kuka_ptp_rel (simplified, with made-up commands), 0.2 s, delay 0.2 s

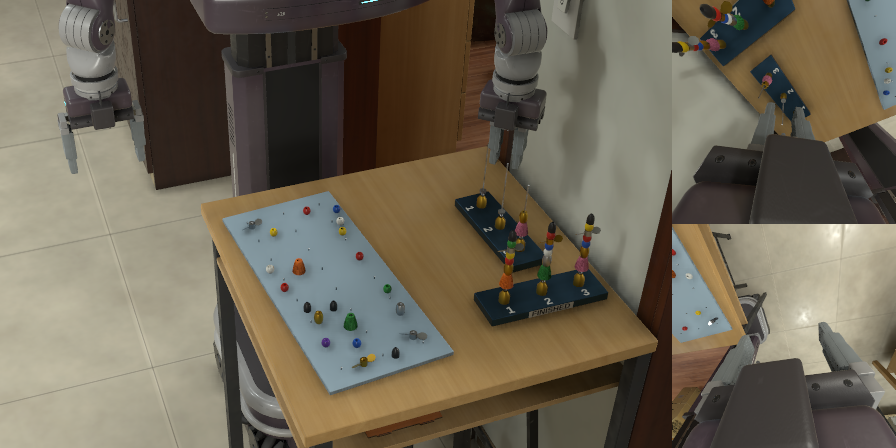R joints 45 25 32 100 0 23 -45, 315 -441 1025, 0 0 -100, 0 -100 0, 94. L joints -2 42 23 87 -1 29 -41, 487 176 997, 0 1 -100, -68 -73 0, 26. Torso joints 861. Camera 1735 -584 1937, -75 28 -60, 34 94 1

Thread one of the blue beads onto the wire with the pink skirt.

L: PTP_REL {A1 -5.69, A2 -0.62, A3 2.89, A4 2.92, A5 -0.90, A6 -5.28, A7 5.44}
L: GRIP(23.5)
